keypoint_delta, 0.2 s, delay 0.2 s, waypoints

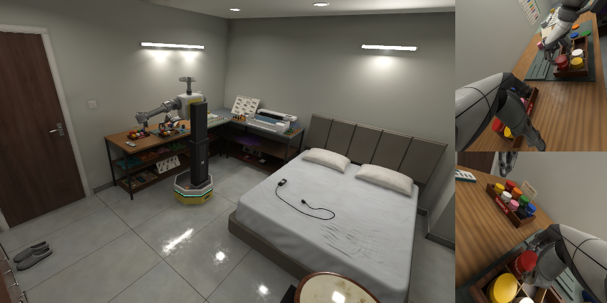R -840 1081 2851, -2 100 3, -95 -3 33, 42, tips 14 20 134, 27 78 135, 5 79 135, -11 47 60. L -995 997 2657, 0 100 0, 9 0 -100, 104, tips 9 10 133, 25 -112 135, 6 -113 135, -11 -113 131. Base. Camera 1179, 2 43 90, 100 -5 0

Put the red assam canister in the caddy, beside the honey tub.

R500500500505499499496499502t500499500i500503500m499502500r500500500 L501500501500499499500499499t500500500m500500500 B500500500
